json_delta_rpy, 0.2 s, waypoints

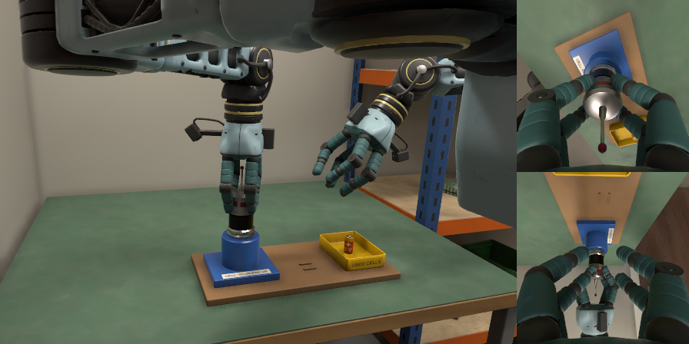R 476 -26 171, 7 65 -76, -99 10 0, 29, tips 19 -23 131, 19 23 131, -19 23 131, -19 -23 131. L 510 126 135, 0 0 -100, 86 -51 0, 16, tips 19 16 129, 19 -17 130, -19 -16 130, -19 16 130. Base. Camera -88 381 358, 87 -41 -26, -42 -91 3

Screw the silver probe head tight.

{"right": {"position": {"x": -0.1, "y": -0.2, "z": 0.0}, "rotation": {"roll": 0.0, "pitch": -0.1, "yaw": 0.1}, "thumb": {"thumb_x": 0.0, "thumb_y": 0.1, "thumb_z": 0.0}, "index": {"index_x": 0.0, "index_y": 0.0, "index_z": -0.1}, "middle": {"middle_x": 0.0, "middle_y": 0.1, "middle_z": 0.1}, "ring": {"ring_x": 0.0, "ring_y": -0.5, "ring_z": -0.2}}, "left": {"position": {"x": 0.4, "y": -0.1, "z": 1.7}, "rotation": {"roll": 0.1, "pitch": -0.2, "yaw": -40.5}, "grip": 0.01, "thumb": {"thumb_x": -0.8, "thumb_y": -17.7, "thumb_z": -8.3}, "index": {"index_x": 0.0, "index_y": 30.7, "index_z": -17.2}, "middle": {"middle_x": 0.0, "middle_y": 27.8, "middle_z": -15.2}, "ring": {"ring_x": 0.0, "ring_y": -28.6, "ring_z": -15.7}}, "base": {"forward": -0.1, "left": 0.1, "turn_left": 0.0}}
